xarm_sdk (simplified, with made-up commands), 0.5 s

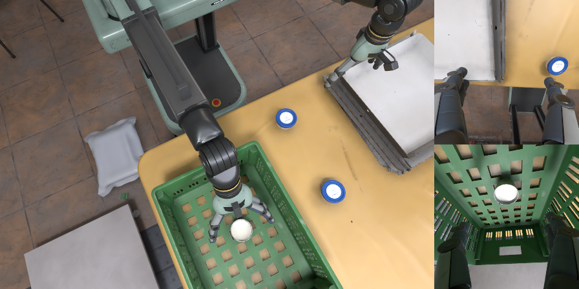R 855 -155 132, 50 -4 -86, 9 100 0, 126, tips 0 -75 145, 12 74 147, -12 75 147. L 628 306 167, 0 0 -100, 0 -100 0, 126, tips 0 75 145, 12 -74 147, -12 -74 147. Camera 892 -188 857, -33 10 -94, 44 90 -6
right.set_servo_cartesian([854.6, -154.8, 132.4, 180.0, 30.2, 174.8])
right.set_gripper_position(850)
right.move_thumb(0.0, -75.4, 145.5)
right.move_index(11.5, 73.6, 146.6)
right.move_middle(-11.5, 74.5, 146.7)
left.set_servo_cartesian([628.4, 306.4, 167.5, 180.0, 0.0, 0.0])
left.set_gripper_position(850)
left.move_thumb(0.0, 75.2, 145.4)
left.move_index(11.5, -74.1, 146.5)
left.move_middle(-11.5, -74.1, 146.5)

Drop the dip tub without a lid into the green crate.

right.set_servo_cartesian([835.1, -155.1, 240.6, 180.0, 30.2, 174.8])
right.move_thumb(0.0, -75.7, 145.3)
right.move_index(11.5, 73.6, 147.0)
right.move_middle(-11.5, 74.4, 146.8)
